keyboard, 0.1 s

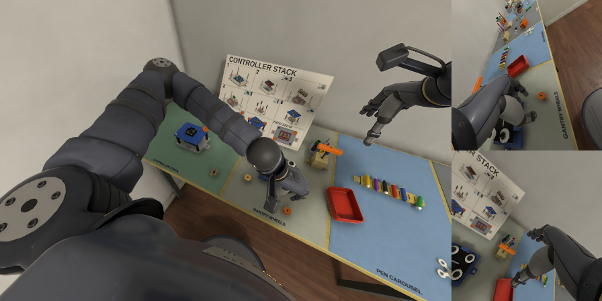R 356 264 277, 0 100 0, 45 0 89, 96, tips 15 -12 123, 21 106 124, 4 106 125, -13 107 122, -28 104 102. L 183 462 163, 0 100 0, -99 0 11, 23, tips 16 -20 125, 15 -74 125, 6 -43 74, -10 -41 66, -21 -39 59. Head 27 53. Camera 1357, 0 80 60, 100 0 0

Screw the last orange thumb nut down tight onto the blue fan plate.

L> d7 f8 s8 x1
